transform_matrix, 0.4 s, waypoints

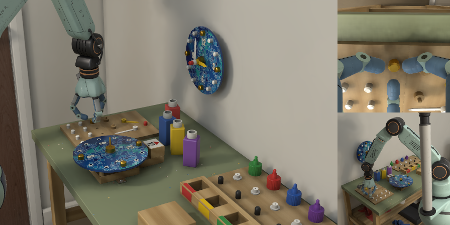R 409 233 25, 1 0 -100, 87 -49 0, 26, tips 0 -21 133, 18 10 133, -19 10 133. Base. Camera -145 -1325 779, 43 81 -41, 88 -47 1
matrix: 0.485 0.874 0.006 0.409 0.874 -0.485 0.000 0.233 0.003 0.005 -1.000 0.025; gripper: 0.026; thumb: 0.000 -0.021 0.133; index: 0.018 0.010 0.133; middle: -0.019 0.010 0.133
base: 0.000 0.000 0.000

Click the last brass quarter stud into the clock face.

matrix: 0.477 0.879 0.001 0.410 0.879 -0.477 0.003 0.233 0.003 0.000 -1.000 0.018; gripper: 0.023; thumb: 0.000 -0.018 0.133; index: 0.016 0.009 0.133; middle: -0.016 0.009 0.133
